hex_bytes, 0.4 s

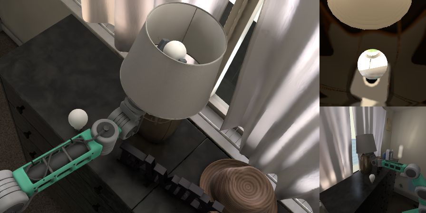R 169 870 641, 40 -84 37, -52 13 84, 66. Camera 1271, 14 87 48, 99 -16 0

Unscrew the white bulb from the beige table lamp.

7FB8117FF7F97F0815802
